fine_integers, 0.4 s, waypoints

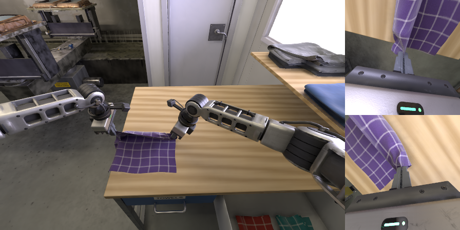R 520 -10 872, 17 34 -92, 89 -45 0, 2. L 516 246 898, 15 0 -99, -99 -1 -15, 2. Base. Head 0 43. Camera 123 0 1361, 73 0 -68, 0 -100 0
52037,-954,87189,-24659,-15160,-4854,206,51589,24590,89801,-21512,21343,-1583,182,0,0,0,-17,7504

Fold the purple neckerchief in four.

48255,-273,85557,-24173,-15257,-5280,0,46413,25493,87223,-20796,20993,-2419,35,0,3,1,-21,7507
